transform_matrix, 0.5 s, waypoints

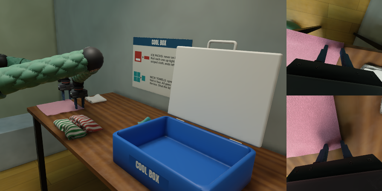R 758 -49 19, 0 0 -100, 98 -18 0, 39. L 804 193 20, 0 0 -100, 98 -18 0, 40. Camera -76 -1317 525, 74 61 -27, 64 -77 3
right matrix: 0.178 0.984 0.004 0.758 0.984 -0.178 -0.001 -0.049 0.000 0.004 -1.000 0.019; gripper: 0.039
left matrix: 0.180 0.984 0.002 0.804 0.984 -0.180 -0.001 0.193 -0.001 0.002 -1.000 0.020; gripper: 0.040

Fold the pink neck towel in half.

right matrix: 0.178 0.984 0.004 0.758 0.984 -0.178 -0.001 -0.049 0.000 0.004 -1.000 0.014
left matrix: 0.178 0.984 0.001 0.804 0.984 -0.178 -0.001 0.193 -0.001 0.001 -1.000 0.015
